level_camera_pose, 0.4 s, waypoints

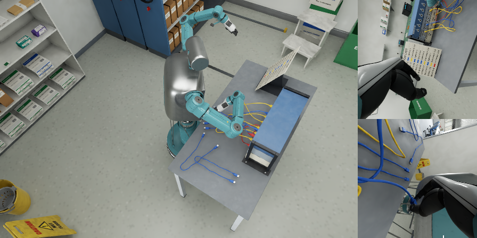R 151 1631 1076, -38 80 47, -77 0 -64, 3, tips 15 34 124, 16 59 125, 7 45 63. L 310 1354 1584, 38 88 29, -63 1 78, 15, tips 15 -26 124, 15 -68 125, 6 -44 74. Base. Camera 2526, -7 85 52, 100 9 0
R538908519462580547423500436003t500500500i500500500m500500500 L577838646538588529437501578015t500500500i500500500m500500500 B500500500

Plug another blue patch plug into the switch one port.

R541898523477580556407500463000t501511496i502490497 L577838646538588529437502577015i500499500
